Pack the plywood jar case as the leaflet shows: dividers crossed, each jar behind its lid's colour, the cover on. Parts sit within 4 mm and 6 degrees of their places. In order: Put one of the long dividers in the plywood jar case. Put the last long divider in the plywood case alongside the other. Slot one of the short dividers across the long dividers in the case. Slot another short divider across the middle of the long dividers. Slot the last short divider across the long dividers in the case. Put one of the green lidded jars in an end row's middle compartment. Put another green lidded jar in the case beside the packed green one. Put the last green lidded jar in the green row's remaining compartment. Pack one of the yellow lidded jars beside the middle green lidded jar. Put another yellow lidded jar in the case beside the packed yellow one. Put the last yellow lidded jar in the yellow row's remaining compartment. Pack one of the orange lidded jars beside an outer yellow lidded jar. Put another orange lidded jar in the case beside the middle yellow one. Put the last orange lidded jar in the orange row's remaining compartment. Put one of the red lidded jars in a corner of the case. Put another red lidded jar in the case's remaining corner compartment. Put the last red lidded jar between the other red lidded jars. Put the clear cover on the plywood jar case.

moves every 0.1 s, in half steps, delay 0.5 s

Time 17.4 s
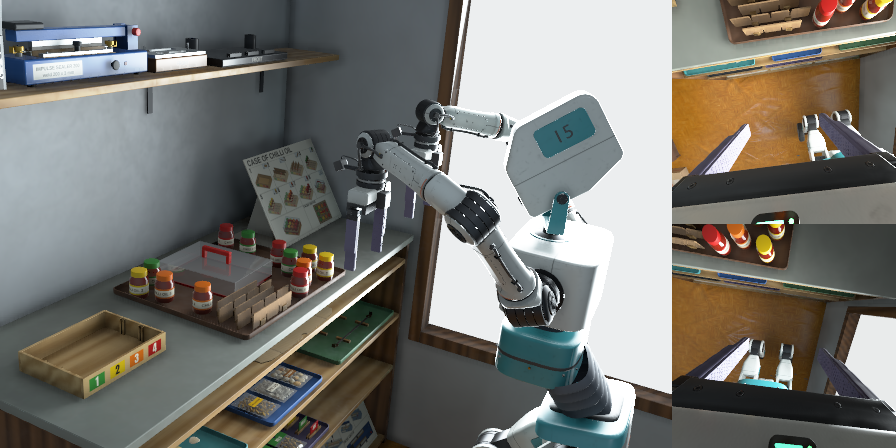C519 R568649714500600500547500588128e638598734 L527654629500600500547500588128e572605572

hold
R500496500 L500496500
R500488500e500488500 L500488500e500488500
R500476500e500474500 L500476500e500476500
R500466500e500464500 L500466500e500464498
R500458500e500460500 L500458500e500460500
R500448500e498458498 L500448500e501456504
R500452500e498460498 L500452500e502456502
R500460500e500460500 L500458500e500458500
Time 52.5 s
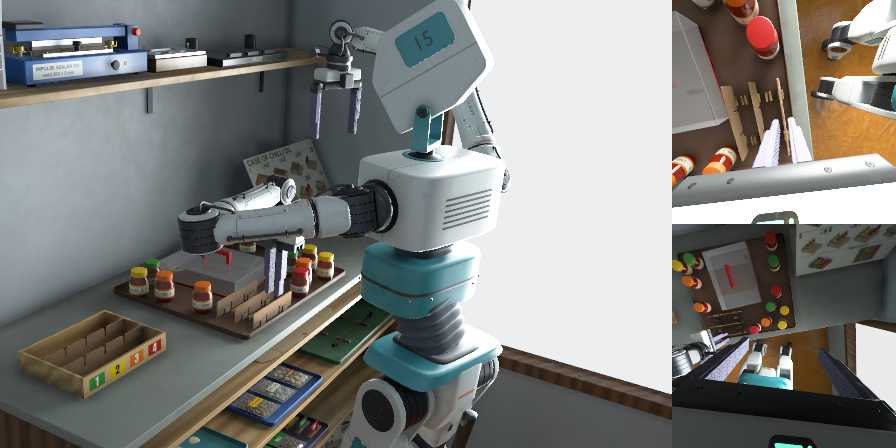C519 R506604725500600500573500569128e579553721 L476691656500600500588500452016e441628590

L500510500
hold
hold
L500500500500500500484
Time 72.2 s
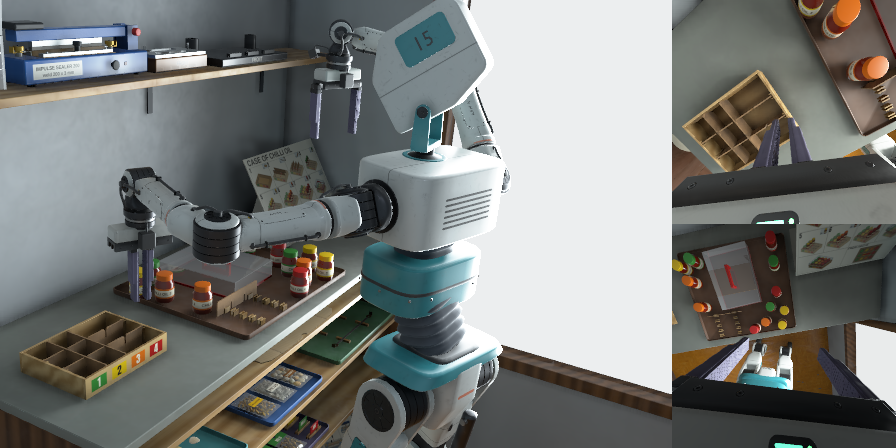C519 R506604725500600500573500569128e579553721 L406680615499600500582501557016e454619557

L552500562502536500500e483506533
L552500562500536498500e482510539
L554502563500536498500e480510547
L555502561500538500500
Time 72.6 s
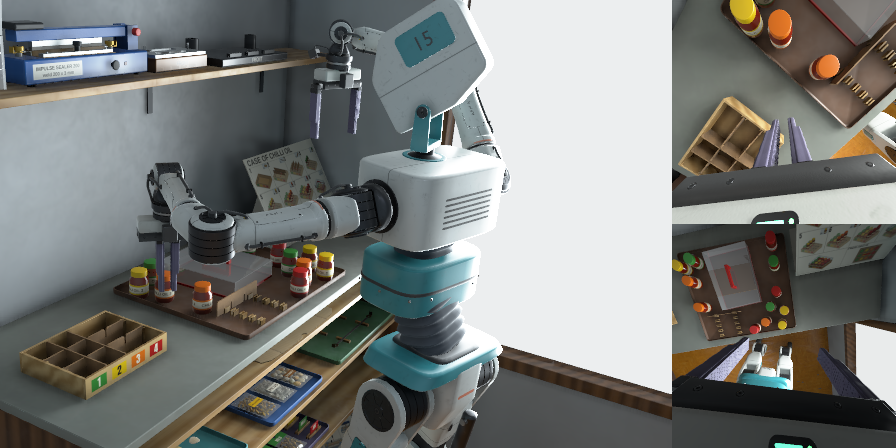C519 R506604725500600500573500569128e579553721 L418680629500600499595500532016e451621562

L553500560500538500500
L552500562500536498500
L552502562500536498500
L551504560500534500500
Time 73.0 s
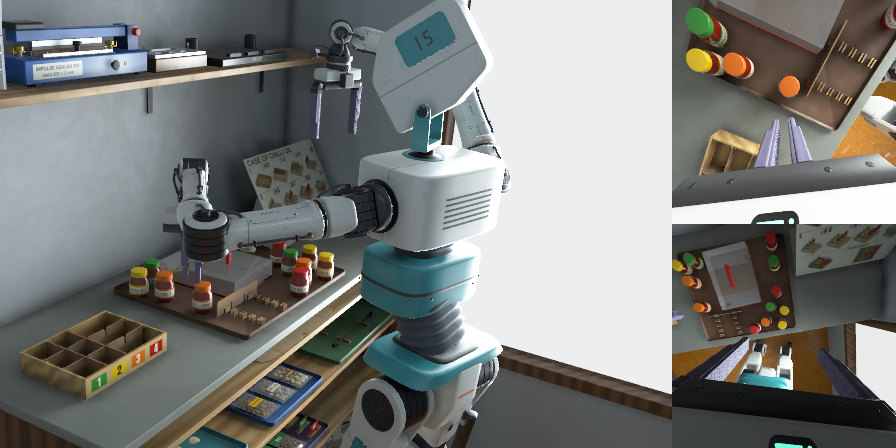C519 R506604725500600500573500569128e580553722 L428680641499600500600501508016e447623570

L548512555500532500500
L536528540500524500500
L523542525502516500500
L512544513502508500500
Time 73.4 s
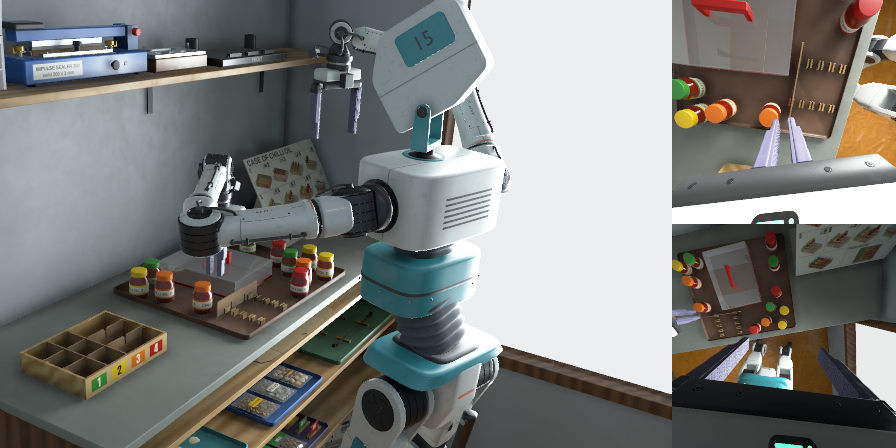C519 R506604725500600500573500569128e580553722 L441680656500600500597500476016e443625582

L505538505
L500522502
hold
hold
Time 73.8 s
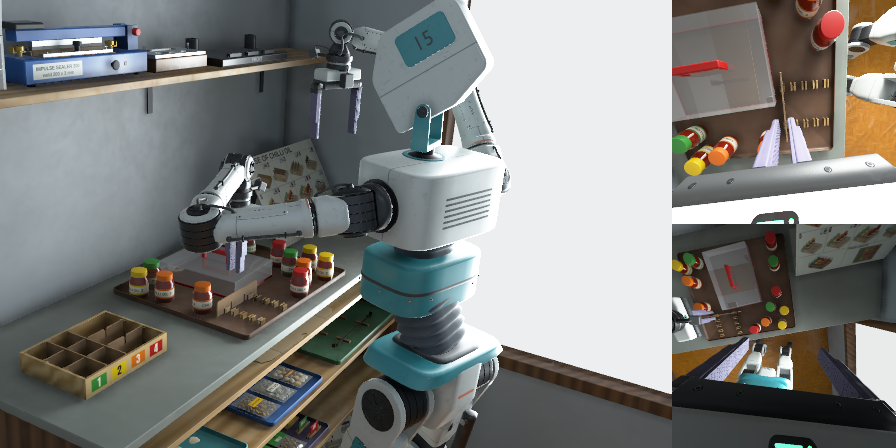C519 R506604725500600500573500569128e580553721 L450682667500600499590500456016e441629595

L500500500
L500502500
L498514500
L498528502
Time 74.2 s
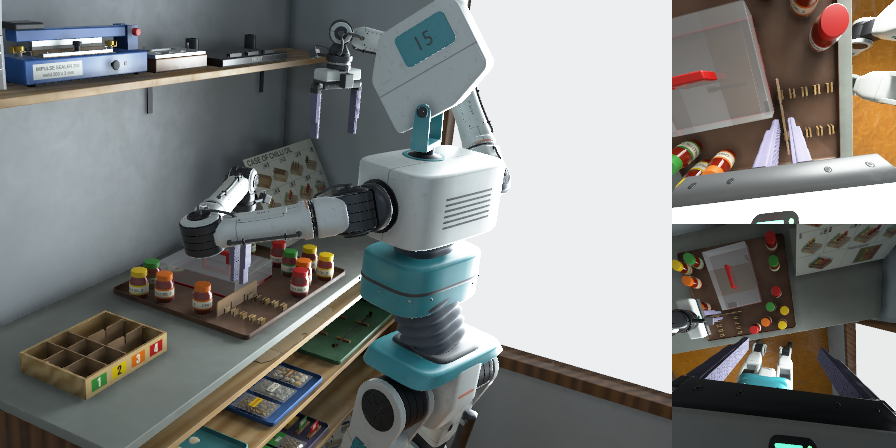C519 R506604725500600500573500569128e580553721 L452691669500600500587500451016e441632596

L498538500
L498540500
L498532500e501504496
L500522500
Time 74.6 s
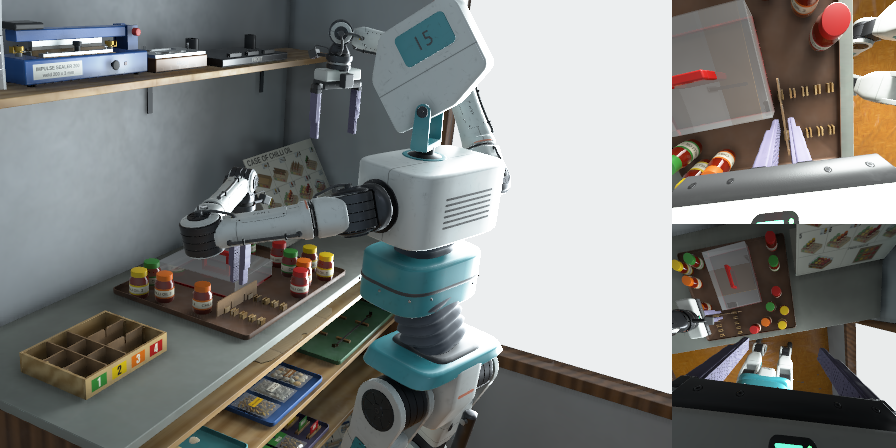C519 R506604725500600500573500569128e580553722 L452691669500600500587500451016e441632595

L500510500
hold
hold
L500500500500500498484
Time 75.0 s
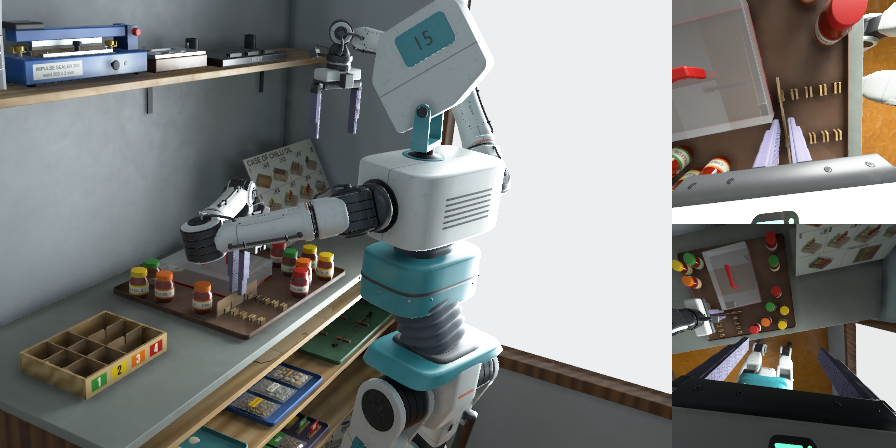C519 R506604725500600500573500569128e580553722 L452698669500600500587500451016e442635595

hold
L500500500500500500500
hold
hold
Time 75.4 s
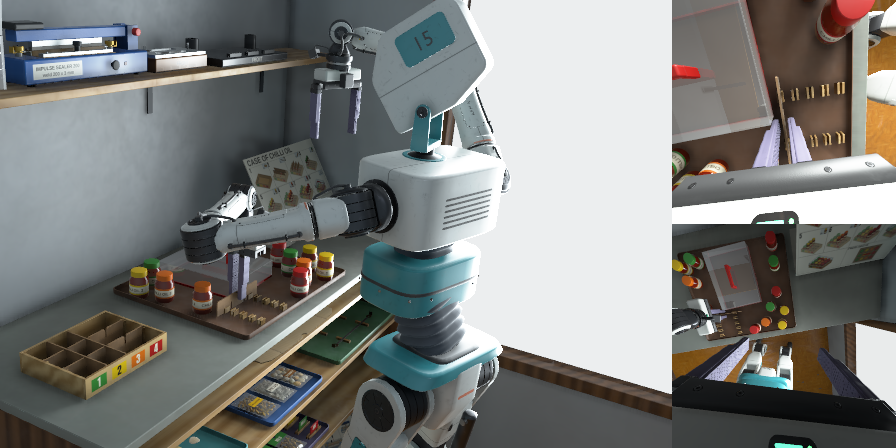C519 R506604725500600500573500569128e579553721 L452702669500600500587500451016e442635595

hold
hold
hold
L500476500
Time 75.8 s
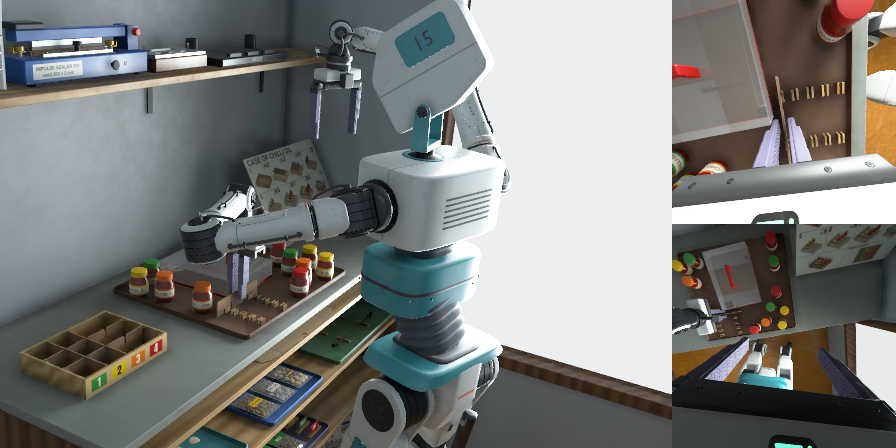C519 R506604725500600500573500569128e579553721 L452702669500600500587500452016e442635595

L500450500
L498424500
L495410495500496500500
L482416480500486500500
L465434462500474498500
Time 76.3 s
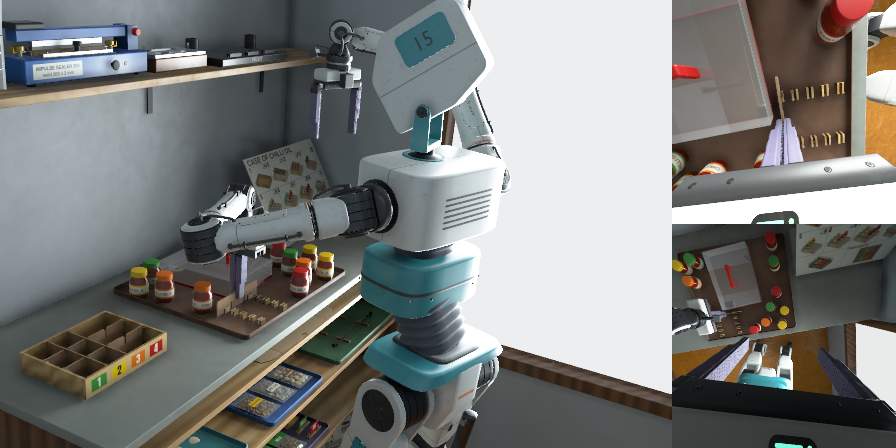C519 R506604725500600500573500569128e579553721 L452702669500600500587500451002e442635595

L455462452500466498500
L451486449500464500500
L451498449500464500500
L451500451500464500500
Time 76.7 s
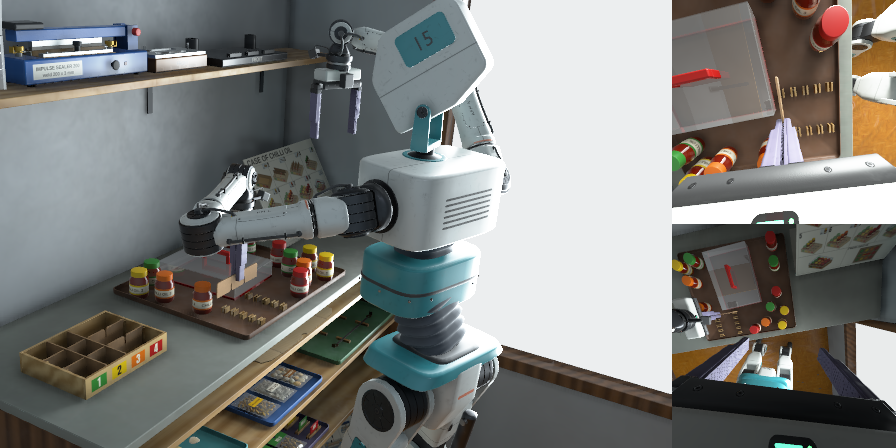C519 R506604725500600500573500569128e579553721 L451689669500600501588500452002e441630595

L451500449500464500500
L450500448502462500500
L450500448502462500500
L451502449502464500500
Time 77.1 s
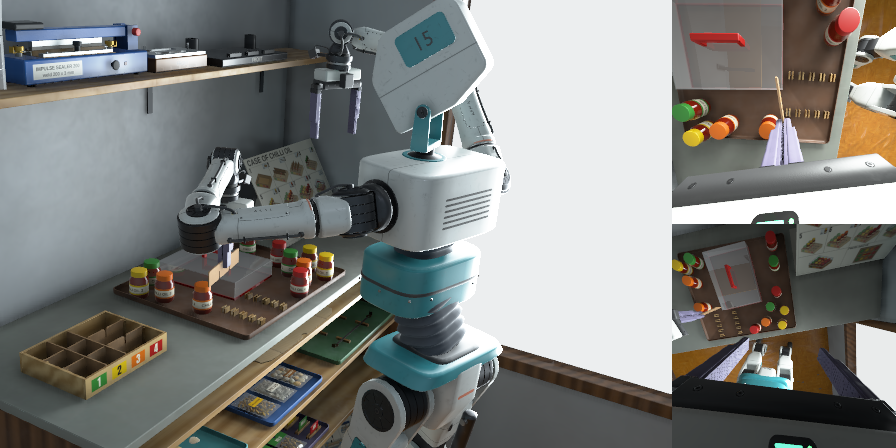C519 R506604725500600500573500569128e580553721 L444677661500600501596500471002e442626585

L451500451502464502500
L451500449500464502500
L451500449500464500500
L451500449502464500500
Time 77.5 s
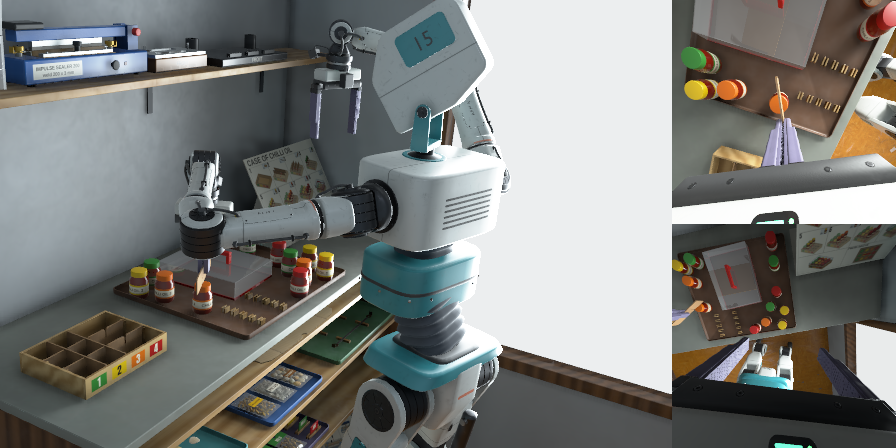C519 R506604725500600500573500569128e580553722 L432677648500600502600500502002e445624574

L450500448502464502500
L450500448502462502500
L451500449500462502500
L452500447500464502500
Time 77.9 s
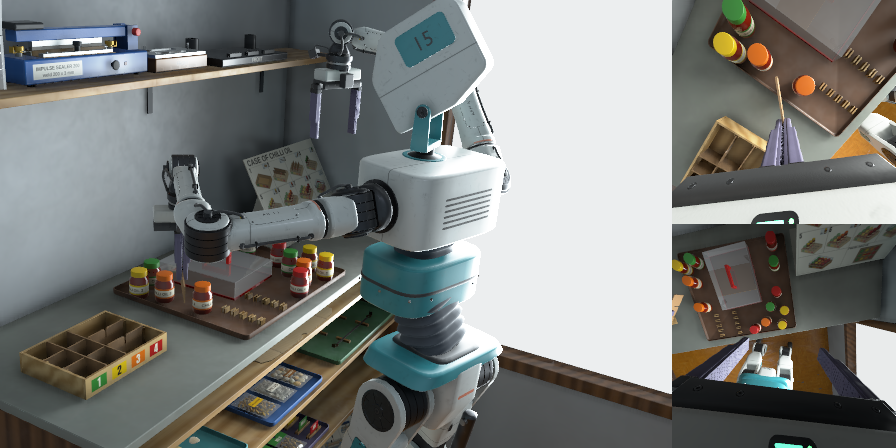C519 R506604725500600500573500569128e580553722 L421677637499600503596500529002e449622566

L450500448502464502500
L450500448502464502500
L451502449500464502500
L455508452500466502500
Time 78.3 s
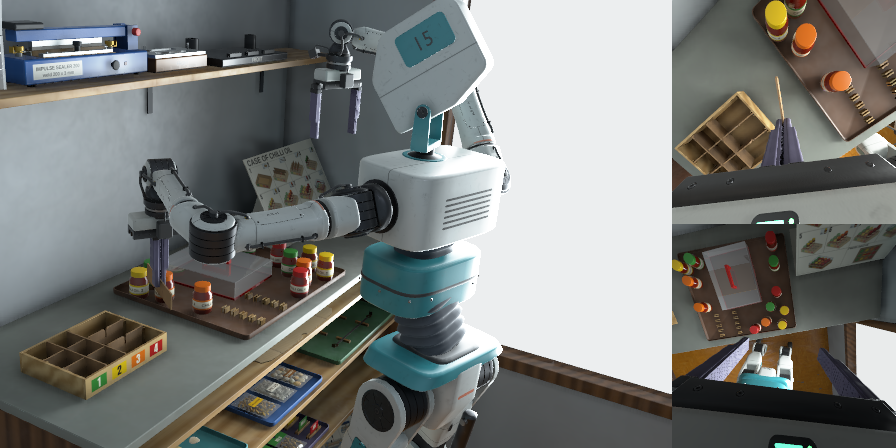C519 R506604725500600500573500569128e580553721 L411677627498600504586500552002e452620560

L463524462500474502500
L475538474500482502500
L486542487500490502500
L497538495
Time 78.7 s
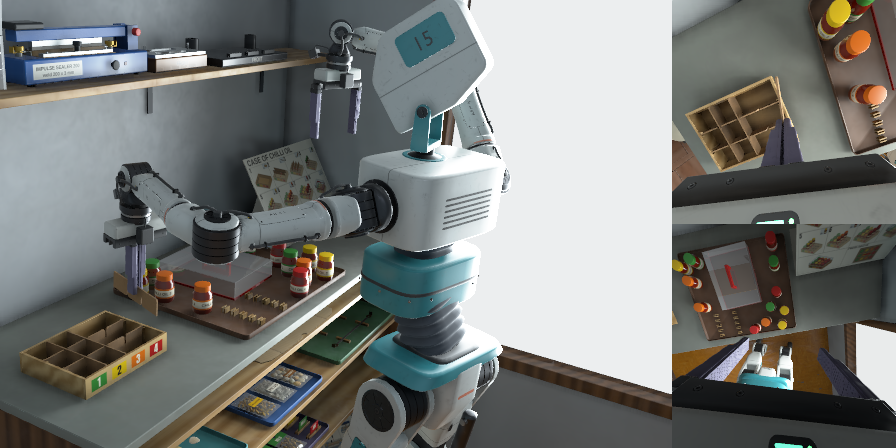C519 R506604725500600500573500569128e580553721 L399677614496600504565500576002e454619557

L500524500
hold
hold
hold
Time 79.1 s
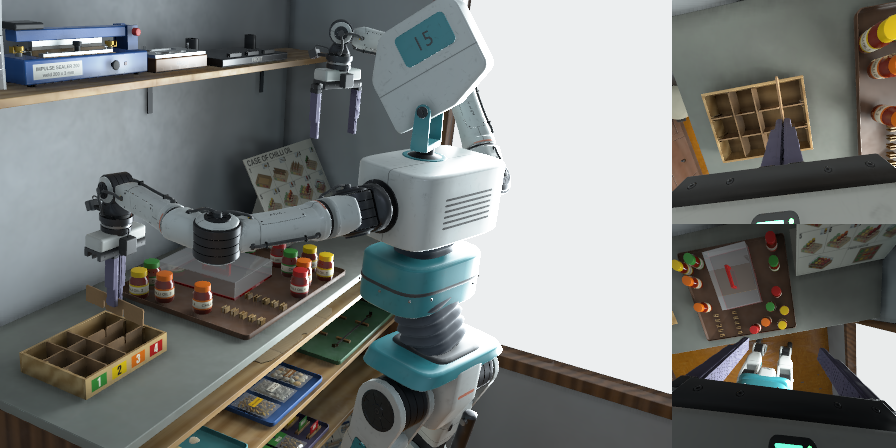C519 R506604725500600500573500569128e580553721 L391682606494600503548500588002e454619557

L505506497
L511514494502498500500
L509516494
L505516497
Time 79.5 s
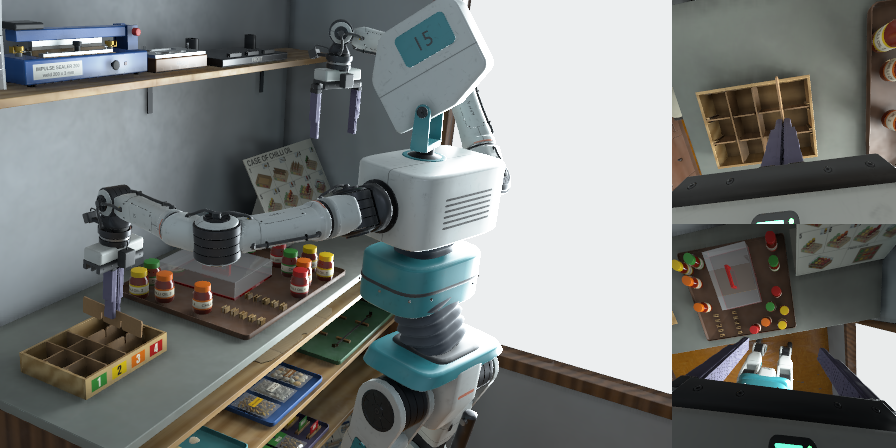C519 R506604725500600500573500569128e580553721 L391687605494600503547501588002e454619557

L505514497
L507510497498500498500
L505510497
L502516500497500495500
L498518500496500491500
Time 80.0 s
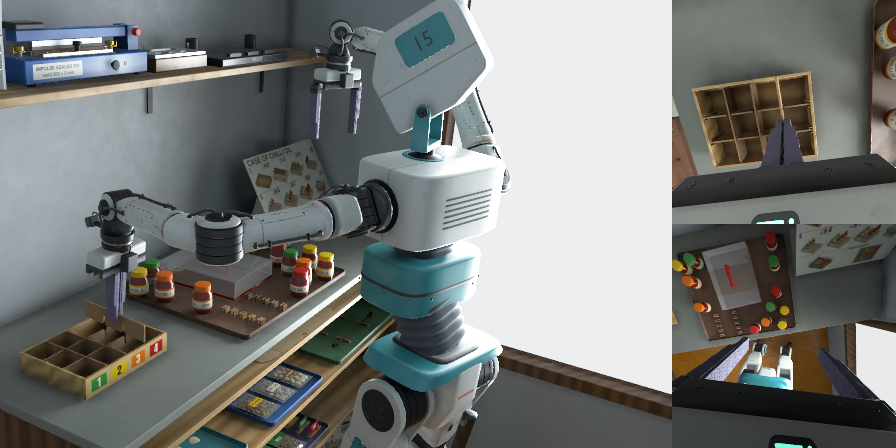C519 R506604725500600500573500569128e579553721 L392690604493600503546500589002e455619555

L496520501496500491500
L496522501497500495500
L500526502
L500526502
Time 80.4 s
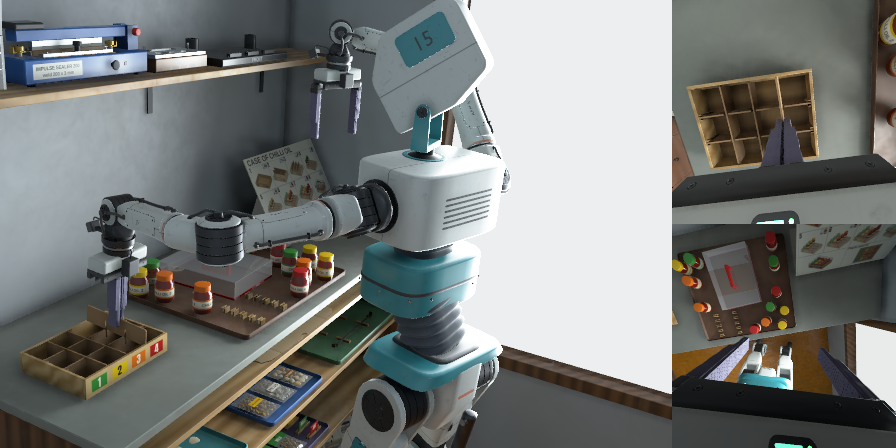C519 R506604725500600500573500569128e579553721 L393692604494600503546500589002e455619555

L500524500e495498503
L500516500
hold
hold
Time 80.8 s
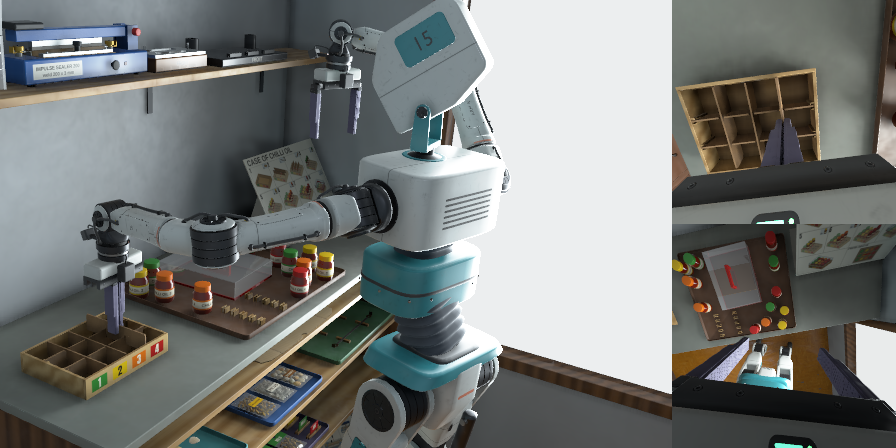C519 R506604725500600500573500569128e579553721 L393697604500600500546500589002e453622559

L500504500500500500514
hold
hold
hold
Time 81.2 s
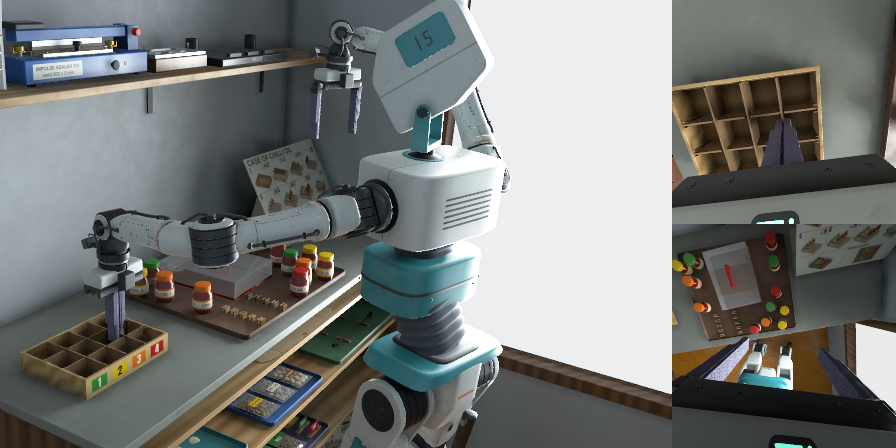C519 R506604725500600500573500569128e579553721 L393701604500600500546500589002e452622560

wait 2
L500494500
L498476500
L498452500
L500426500
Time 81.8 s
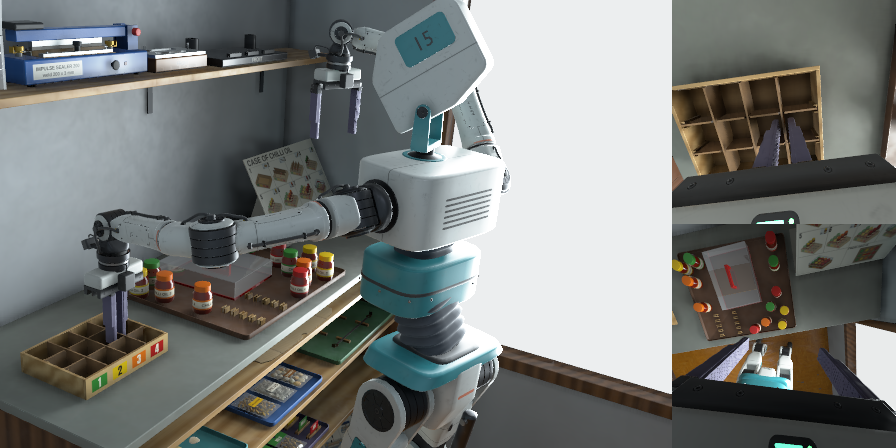C519 R506604725500600500573500569128e580553721 L393702604500600499546500589016e452622560

L501410506500502500540
L501418533502508502540
L501442566503514505540
L499472592503520505540
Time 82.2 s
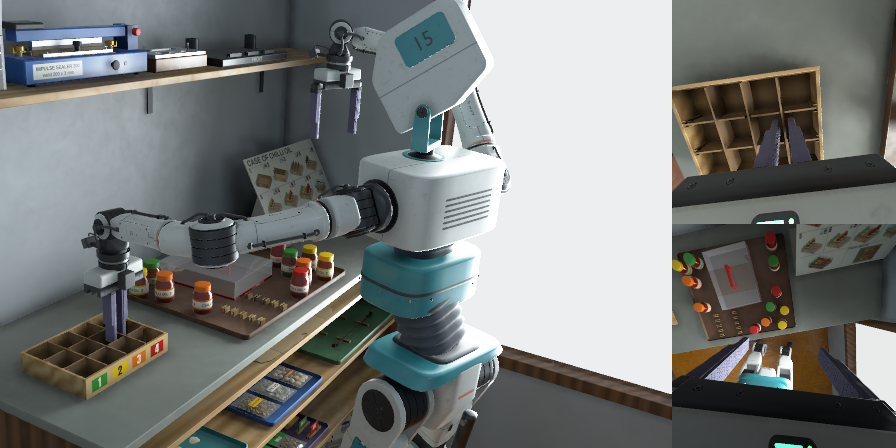C519 R506604725500600500573500569128e579553721 L393700604500600500546500589016e452622560

L499492604503522507536
L499500610505524507500
L499500610507524508500e475510558
L499500610507524508500e477506563
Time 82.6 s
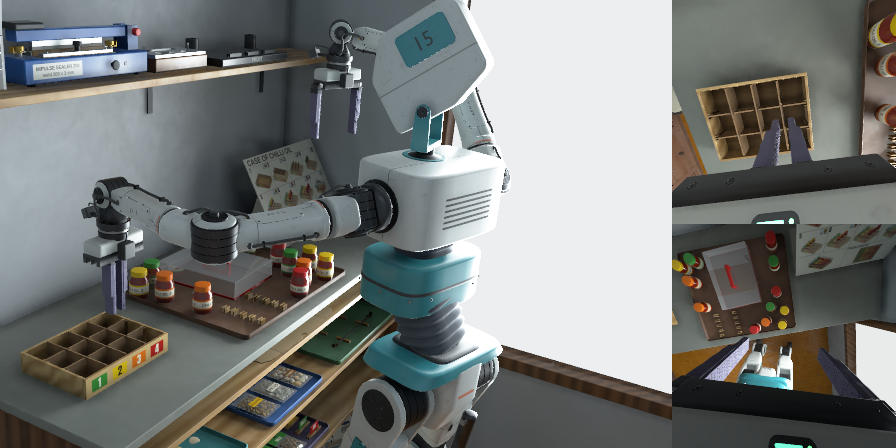C519 R506604725500600500573500569128e579553721 L393682607499600501549500587016e452620560

L501500611507524508500e481508563
L501500611509524506500e482506568
L499500612509524506500
L499500610509524506500
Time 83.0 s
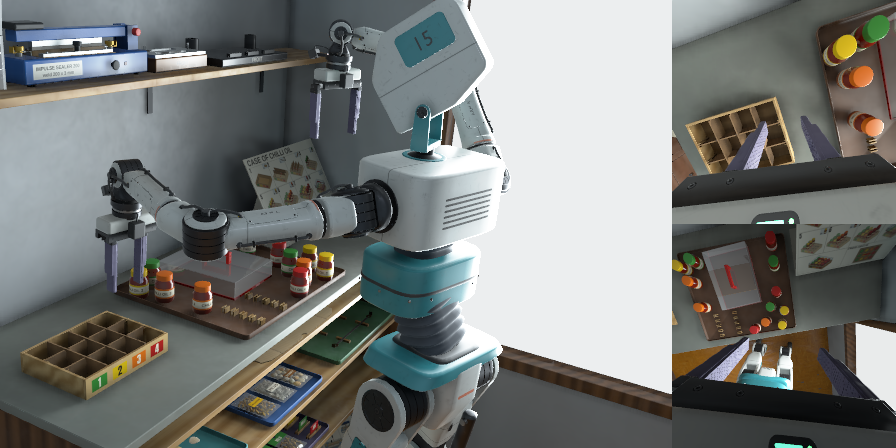C519 R506604725500600500573500569128e579553721 L392679626495600503560501580062e446623571

L501500611509524506500
L502500609509522506500
L501502602509520506500
L499516571505516505500
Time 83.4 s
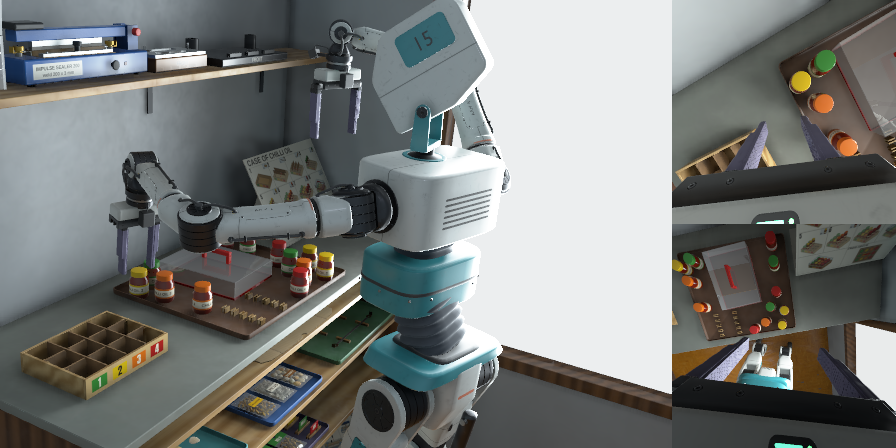C519 R506604725500600500573500569128e579553721 L393678650491599509574500567062e442624586

L500526539504510503500
L499522514
L499508504
hold
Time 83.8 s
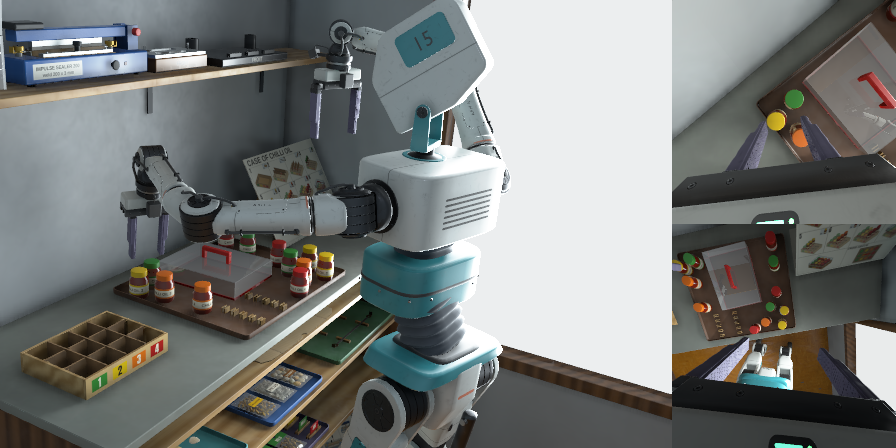C519 R506604725500600500573500569128e579553721 L393678674490598517585499553062e440625603

hold
L500522500
L500544500
L500548500
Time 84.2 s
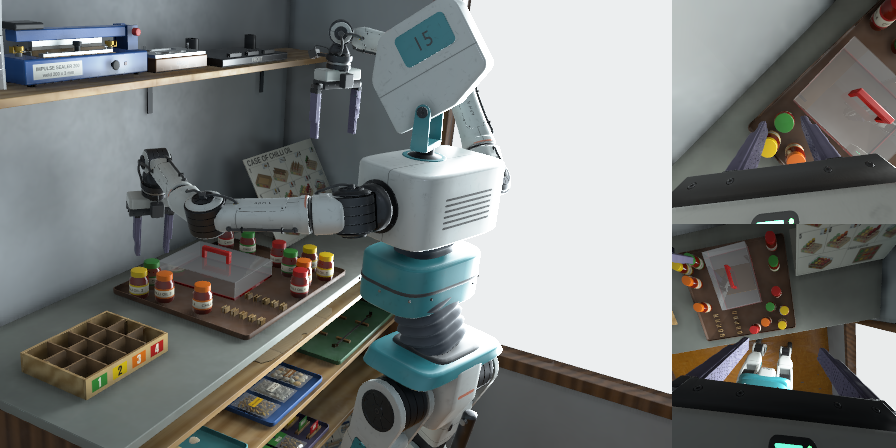C519 R506604725500600500573500569128e579553721 L393682688490597521590500544062e441627611

L498536500
L498520500
hold
hold
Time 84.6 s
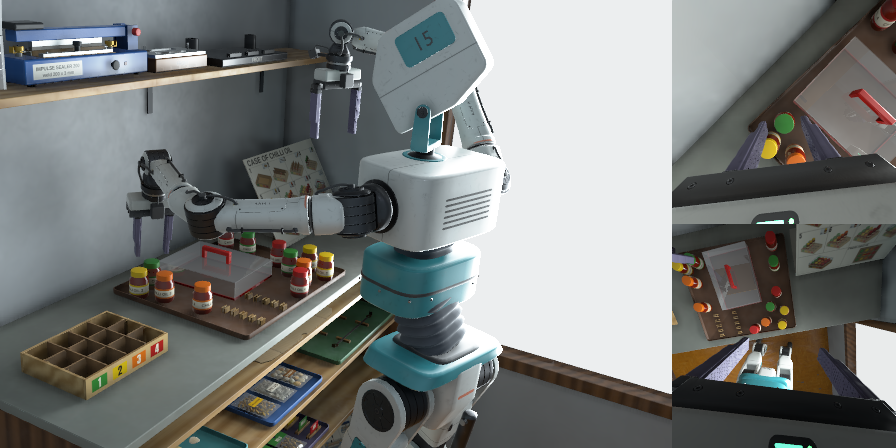C519 R506604725500600500573500569128e579553721 L393684688490597522590500544062e441628611

L500500500500500500460
L500500498500500500460
L500500498500500500460
L500500500500500500460
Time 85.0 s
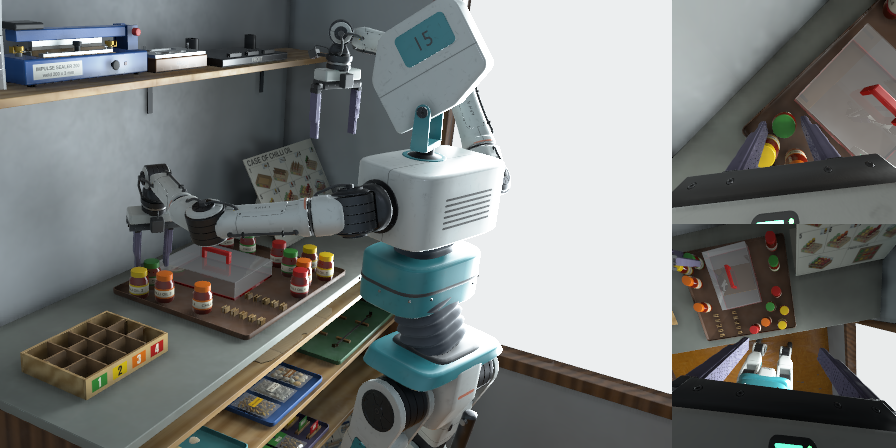C519 R506604725500600500573500569128e579553721 L392692688490597522590500544062e441631611

L500500500500500500490
L500500500500500500490
L500500500500500500490
hold
hold
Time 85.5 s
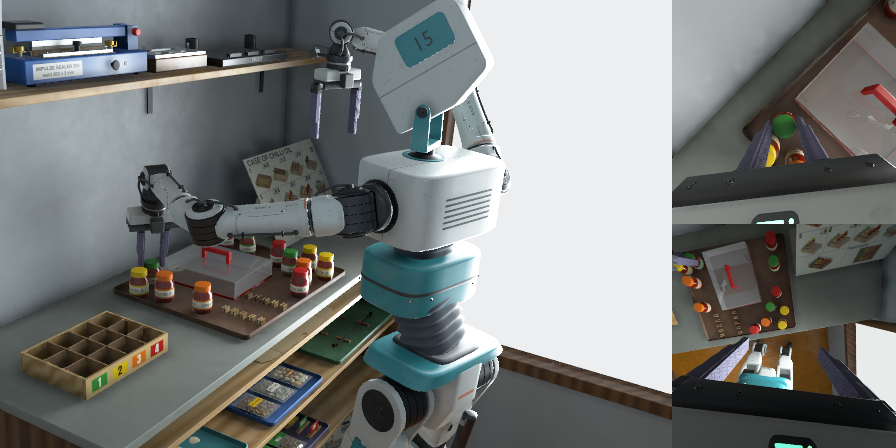C519 R506604725500600500573500569128e579553721 L392692688490597522590500544040e441631611

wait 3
L500478500
L500450500
L500420500
L501404496e494452501
L496408472
L492424443500502500500
L487454416500504500500
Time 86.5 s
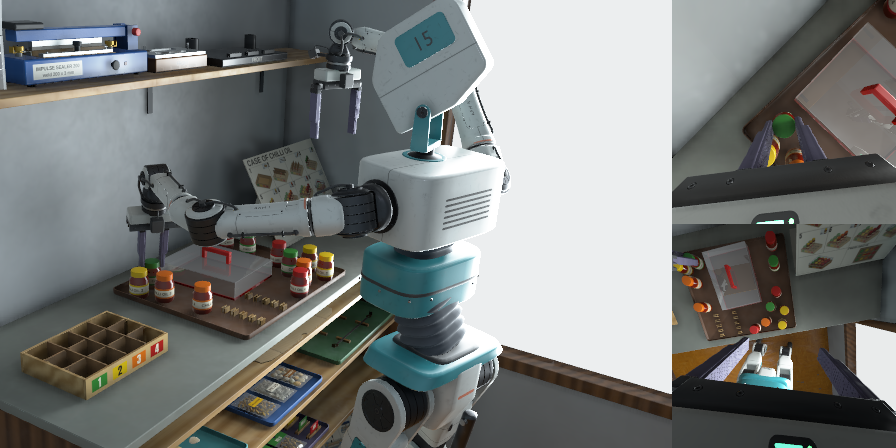C519 R506604725500600500573500569128e579553721 L393691688490597521590500544040e441631611

L486482401500504500500
L485498395500504498500
L485498395500504498500
L485500395498504500500
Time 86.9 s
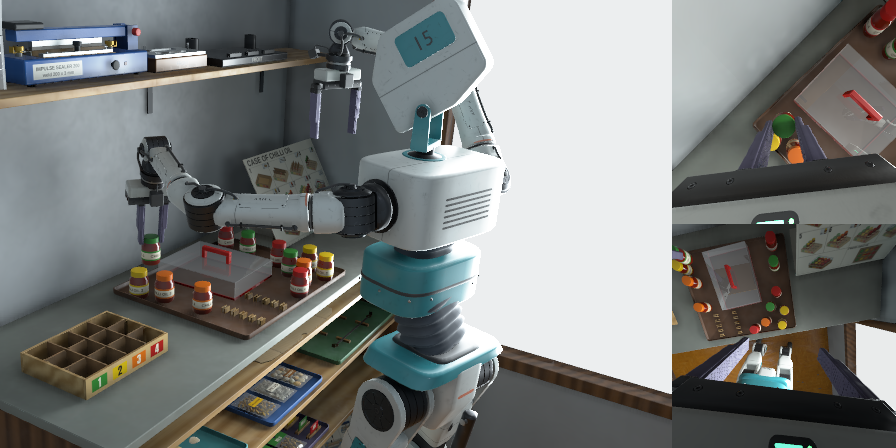C519 R506604725500600500573500569128e579553721 L392672685489597521590500544040e440622610

L485500397498506500500
L485500395
L485498395500504500500
L485498395500504500500
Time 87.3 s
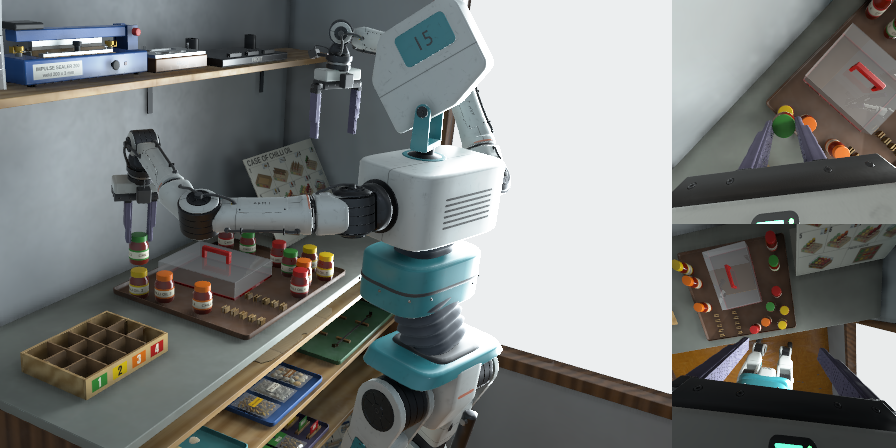C519 R506604725500600500573500569128e580553722 L389666665490597522591500541040e440621593

L483500394500504500500
L483500394500504500500
L485498395500504500500
L486500393498504500500
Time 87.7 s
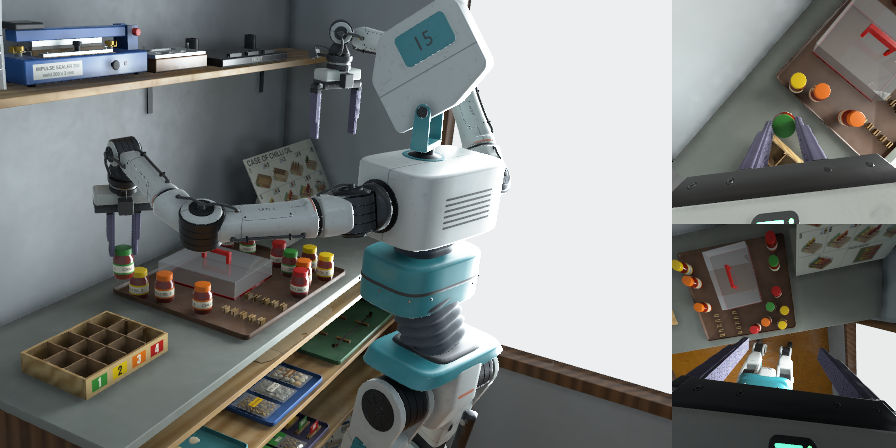C519 R506604725500600500573500569128e580553722 L386666642491597522592500538040e444621576

L485500395
L483500394498504502500
L483500394
L485500397500504500500
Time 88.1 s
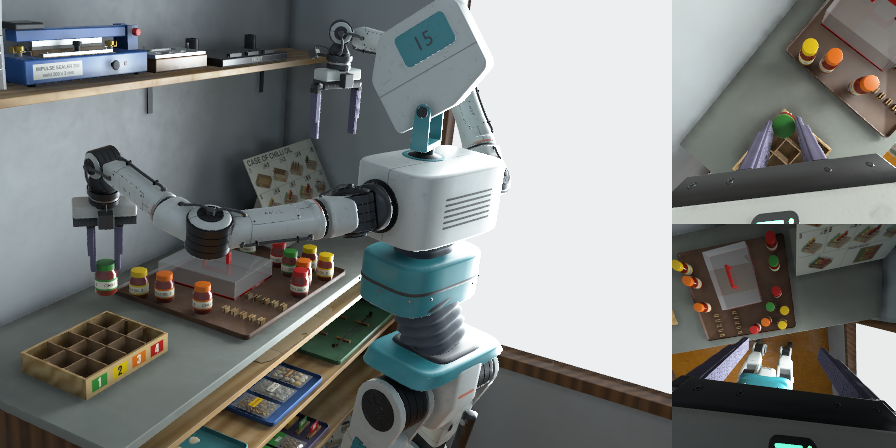C519 R506604725500600500573500569128e580553722 L382666619492597523594500535040e450619564

L487502405
L490516432498502500500
L494526462
L497520485
